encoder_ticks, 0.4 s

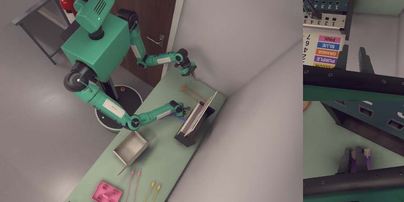R joints 53 2 -91 56 -146 40 46, 678 103 19, 48 30 -82, 50 -86 -2, 10. L joints 13 2 5 122 19 -85 -16, 616 244 309, 75 -23 -62, 30 95 0, 23. Torso joints 839. Base. Camera 593 -432 1396, -14 33 -93, 87 49 4
2650,2076,1015,2689,382,2503,2568,10,2197,2076,2108,3431,2260,1079,1871,23,839,0,0,2048

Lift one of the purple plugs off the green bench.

2669,2056,1028,2760,360,2592,2613,0,2197,2076,2108,3431,2260,1079,1871,23,839,0,0,2048
